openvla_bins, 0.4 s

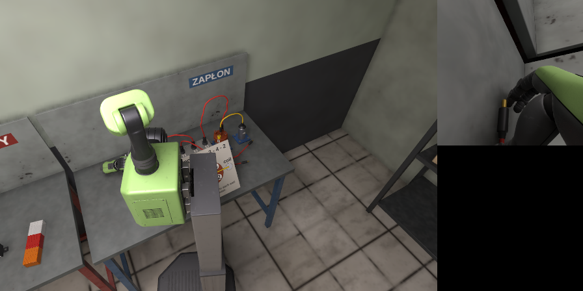R -635 145 1664, -17 12 98, -98 10 -18, 54, tips 15 12 124, 24 81 126, 6 82 125, -10 40 66. Base. Camera 1348, -1 -67 -75

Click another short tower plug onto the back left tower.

127 125 131 114 148 144 144 128 128 128 128 128 128 128 128 128 128 128 128 128 128 128
